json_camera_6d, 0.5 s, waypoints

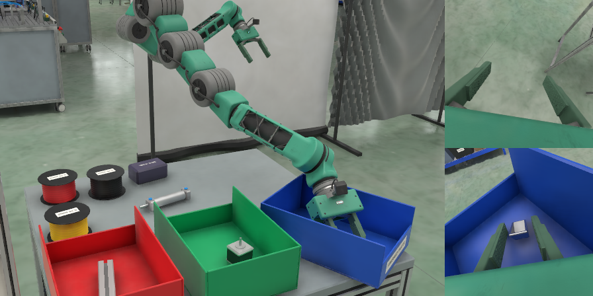R 286 228 1036, 30 85 -43, -91 13 -38, 46. L 158 -397 2108, 50 85 -16, -73 31 -61, 104. Base. Camera 612, 2 -93 -37
{"right": {"position": [0.286, 0.228, 1.036], "rotation": [0.270, -0.512, -0.816, -0.914, 0.129, -0.383], "gripper": 0.046}, "left": {"position": [0.158, -0.397, 2.108], "rotation": [0.468, -0.422, -0.777, -0.728, 0.314, -0.609], "gripper": 0.104}, "base": [0.000, 0.000, 0.000]}

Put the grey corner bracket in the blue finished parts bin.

{"right": {"position": [0.278, 0.172, 1.038], "rotation": [0.269, -0.512, -0.816, -0.914, 0.129, -0.383], "gripper": 0.046}, "left": {"position": [0.158, -0.397, 2.108], "rotation": [0.468, -0.422, -0.777, -0.728, 0.314, -0.609], "gripper": 0.104}, "base": [0.000, 0.000, 0.000]}
